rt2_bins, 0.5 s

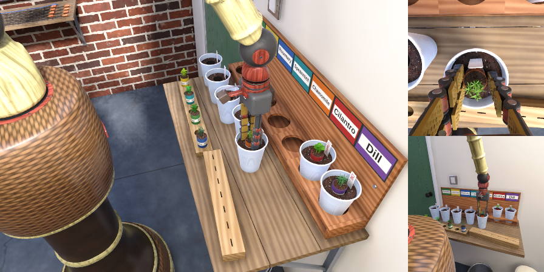R 549 -276 122, 0 0 -100, -24 -97 0, 34. Base. Camera 168 -741 722, 32 64 -70, 86 -50 -6

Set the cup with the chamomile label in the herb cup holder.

0 128 128 128 128 128 128 180 128 128 128
